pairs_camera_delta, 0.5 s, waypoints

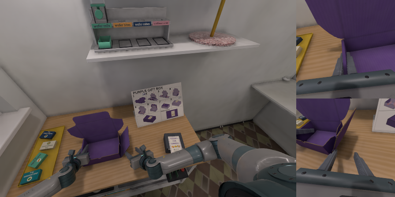R -108 347 765, -53 8 84, 83 -12 54, 63. L -430 335 806, -16 -13 98, 98 -14 14, 9. Base. Camera 818, 0 -74 -67

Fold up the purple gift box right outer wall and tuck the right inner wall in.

R: position x=-68 y=-76 z=-16 rotation rx=-3.5 ry=+3.0 rz=+15.4 grip=+1 | L: position x=+0 y=+3 z=+3 rotation rx=+0.7 ry=-0.7 rz=+2.3 grip=-9 | base forward=+0 left=+0 turn_left=+0.0
